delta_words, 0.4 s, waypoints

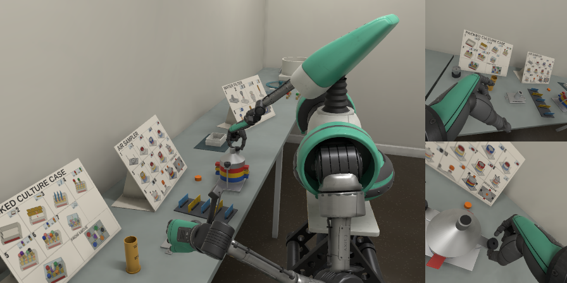R 103 692 1707, 0 100 2, -93 -1 36, 21, tips 15 22 124, 15 71 125, 6 43 73, -10 41 64, -21 39 58. L -64 587 878, 16 57 81, 98 1 -19, 68, tips 15 9 124, 15 -103 125, 6 -44 74, -10 -40 66, -21 -39 60. Base. Camera 828, 0 36 93, 100 1 0

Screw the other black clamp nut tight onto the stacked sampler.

R right 3 down 2 ccw 27 close 1t500499500i500500500m500500500r500500502l500500500 L right 1 up 1 close 1t500500500i500500500m500500500r500500500l500500500 B500500500
